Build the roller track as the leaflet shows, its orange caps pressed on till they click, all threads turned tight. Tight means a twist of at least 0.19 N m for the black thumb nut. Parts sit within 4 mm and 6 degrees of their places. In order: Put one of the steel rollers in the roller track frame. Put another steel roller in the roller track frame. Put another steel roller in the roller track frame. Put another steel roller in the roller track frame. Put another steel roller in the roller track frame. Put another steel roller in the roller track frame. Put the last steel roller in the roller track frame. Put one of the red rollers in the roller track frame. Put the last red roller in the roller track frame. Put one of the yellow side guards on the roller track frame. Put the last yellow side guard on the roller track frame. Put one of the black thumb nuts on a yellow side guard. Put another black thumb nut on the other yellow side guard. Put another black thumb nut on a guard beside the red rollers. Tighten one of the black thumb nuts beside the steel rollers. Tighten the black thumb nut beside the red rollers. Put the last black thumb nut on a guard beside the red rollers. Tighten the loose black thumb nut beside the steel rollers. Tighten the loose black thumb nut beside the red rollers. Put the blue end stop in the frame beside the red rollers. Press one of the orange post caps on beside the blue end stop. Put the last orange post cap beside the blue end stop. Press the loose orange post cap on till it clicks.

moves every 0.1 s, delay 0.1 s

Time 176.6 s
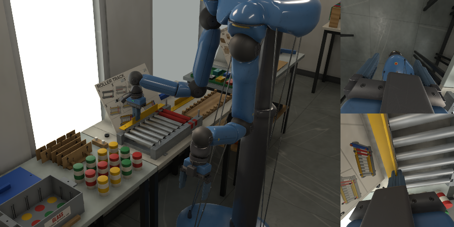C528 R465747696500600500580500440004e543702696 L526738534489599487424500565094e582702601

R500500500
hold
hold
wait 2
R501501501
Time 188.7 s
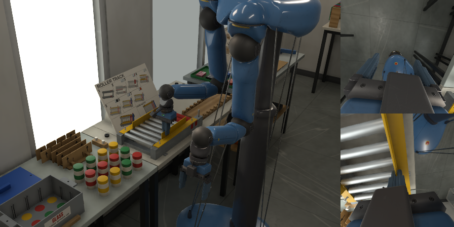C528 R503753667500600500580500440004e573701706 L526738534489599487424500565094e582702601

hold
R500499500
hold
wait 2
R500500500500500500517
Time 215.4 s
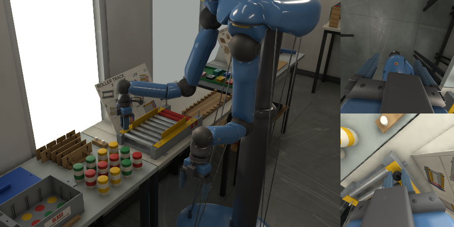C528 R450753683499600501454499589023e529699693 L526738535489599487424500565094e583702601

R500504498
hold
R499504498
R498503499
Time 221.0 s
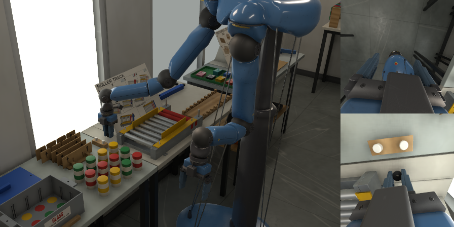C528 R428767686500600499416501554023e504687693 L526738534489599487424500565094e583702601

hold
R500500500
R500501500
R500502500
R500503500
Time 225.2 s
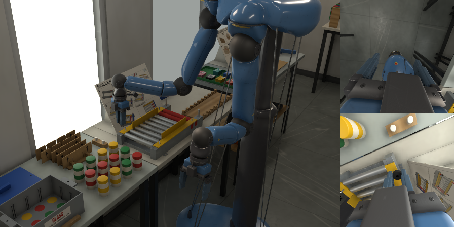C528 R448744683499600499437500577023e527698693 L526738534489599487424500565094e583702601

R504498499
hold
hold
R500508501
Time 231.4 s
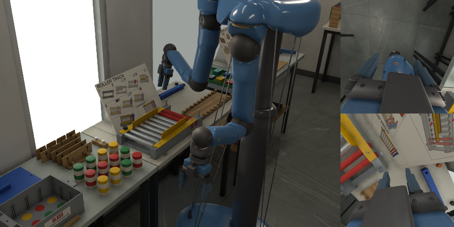C528 R497736780480597488450500587044e544699718 L526738534489599487424500565094e582702601

R472504555499502503500
R468509550499502502500
R468521542500502502500
R472532533
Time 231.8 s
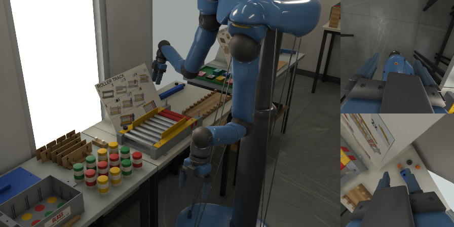C528 R485741803477596486453501588044e534690739 L526738534489599487424500565094e582702601

R481534520500501501500
R491530509
R497518502
R499506500
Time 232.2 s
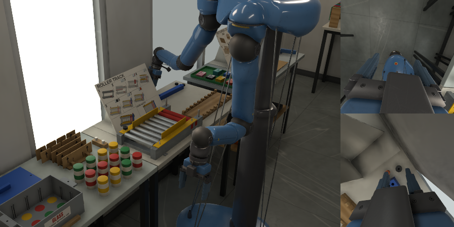C528 R480754808476596486453501588044e530684746 L526738534489599487424500565094e582702601

hold
hold
hold
hold
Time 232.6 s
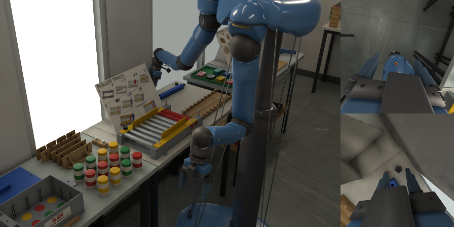C528 R480754808476596487453500588044e530684746 L526738534489599487424500565094e583702601

hold
R499500500
hold
hold
hold
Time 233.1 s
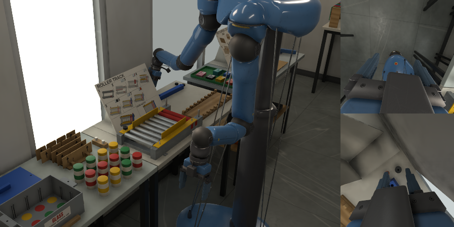C528 R480754808476596487453500588044e530684746 L526738534489599487424500565094e582702601

R506501502501507499500
R511502504501516498493
R514502505501523498500
R514503505501527497500
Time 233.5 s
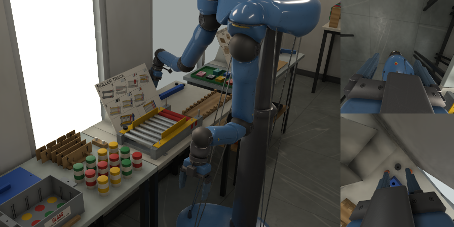C528 R484755810476597493473500596044e533687742 L526738534489599487424500565094e582702601

R510504503501530496500
R505503502500530496500
R499503500500530496500
R494504499499530496500
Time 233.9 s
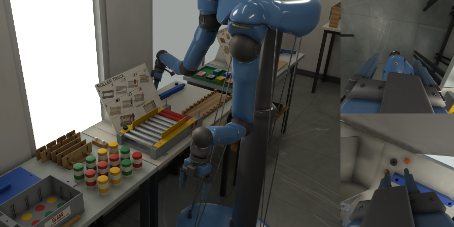C528 R487756811481598504519500598037e534690738 L526738534489599487424500565094e583702601

R489504497499529496500
R486505496499527497500
R488513495499521498500
R492522496499514499500
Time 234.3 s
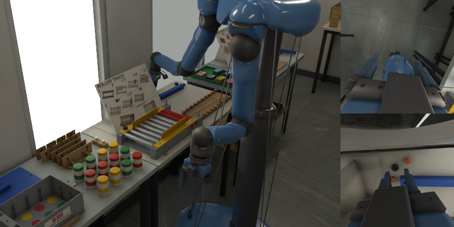C528 R481760809488599508555500583037e530689737 L526738534489599487424500565094e582702601

R496527499
R499528500500502500500
R501518500
hold
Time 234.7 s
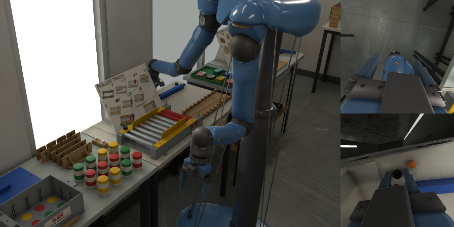C528 R480771809489599508560500580037e528687740 L526738534489599487424500565094e582702601

hold
hold
hold
hold
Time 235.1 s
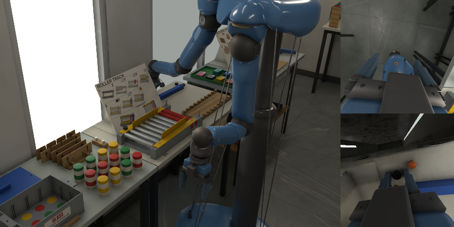C528 R480771809488599509560500580037e528687740 L526738534489599487424500565094e582702601

R500500500500500500463
hold
hold
hold
hold
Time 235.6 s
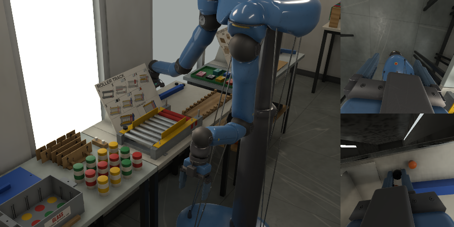C528 R480771809488599509560500580023e528687740 L526738534489599487424500565094e582702601

hold
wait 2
R502485501
R506468502
R519458503
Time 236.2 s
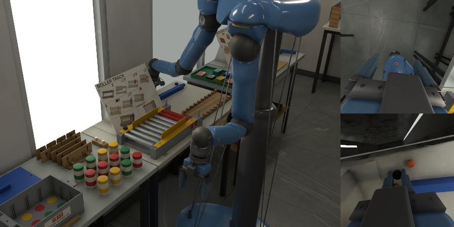C528 R481764809488599509560500580023e530689738 L526738534489599487424500565094e582702601

R532456501
R541461490499498500500
R545470475499497499500
R537480459500493499500
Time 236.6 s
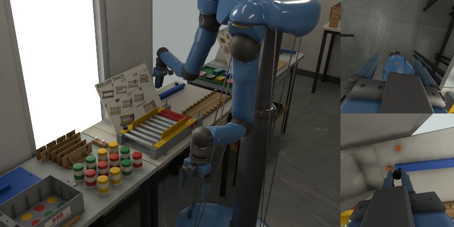C528 R498747804488599508558500581023e540696728 L526738534489599487424500565094e582702601

R525487447500489499500
R510492440499490499500
R498495437499493500500
R488498438500494500500
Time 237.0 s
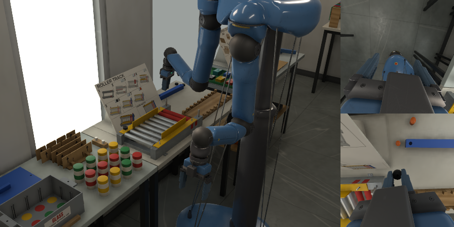C528 R502743779488599507547500588023e549702707 L526738534489599487424500565094e583702601

R481500440499493500500
R478500441499488500500
R477500440499483500500
R477501440499481500500
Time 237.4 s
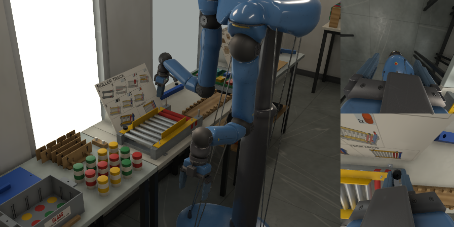C528 R493742753487599505531499595023e556703696 L526738534489599487424500565094e583702601

R477501439499480501500
R479500439499479501500
R482500438499480500500
R489500437499481500500
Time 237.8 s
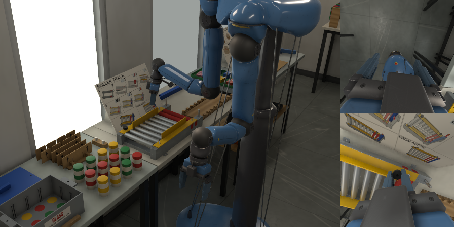C528 R483742727486599501501499600023e561703694 L526738534489599487424500565094e583702601

R496500436499482500500
R506501437499482500500
R514501438499482500500
R520500439499484501500
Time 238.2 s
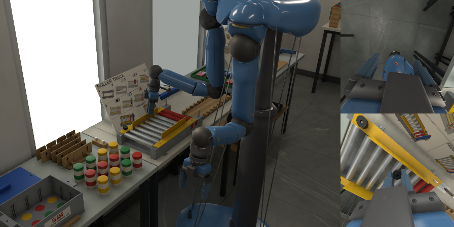C528 R483743699487599497474499597023e569702695 L526738534489599487424500565094e583702601

R523500440499484500500
R522500439499482500500
R518500439499481500500
R515501438499481499500
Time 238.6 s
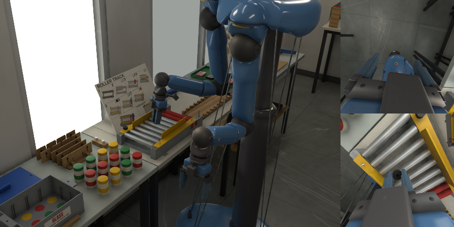C528 R492742673487599494450499587023e573701703 L526738534489599487424500565094e583702601

R512501440499481499500
R509500450499485500500
R506500464499489500500
R503500480499494499500
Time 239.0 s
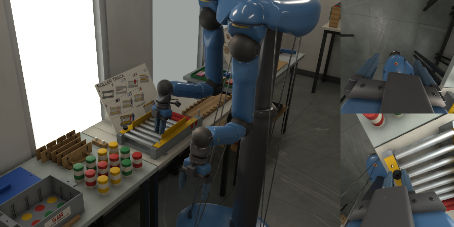C528 R495743651489599491432499573023e564702703 L526738534489599487424500565094e582702601

hold
hold
hold
R500508500
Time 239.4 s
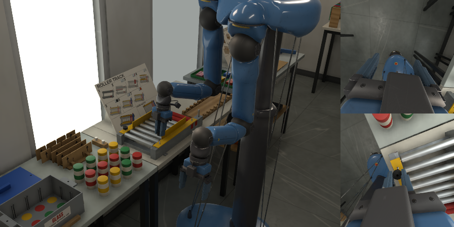C528 R495743650490599490431500572023e563702702 L526738534489599487424500565094e582702601

R500516500
R500515500
R500510500
R500507501
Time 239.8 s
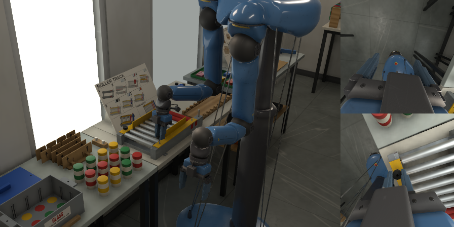C528 R495748650490599490431500572023e564702703 L526738534489599487424500565094e583702601

R500505501
R500502500
hold
hold
hold
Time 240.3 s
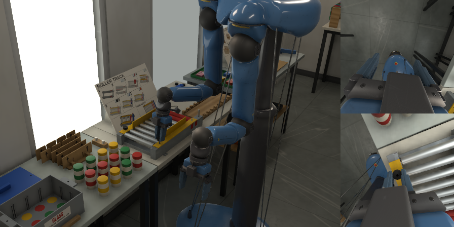C528 R495750650490599490431500572023e564702703 L526738534489599487424500565094e582702601

hold
R500501500
R500502500
R500503500
R500505500
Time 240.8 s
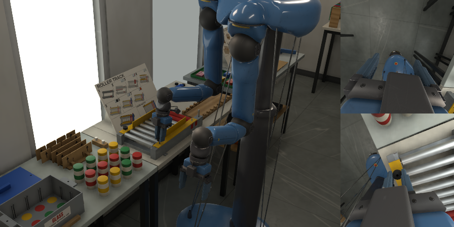C528 R495751650490599490431500572023e564702703 L526738534489599487424500565094e582702601

R500506500
R500508500
R500509500
R499505500
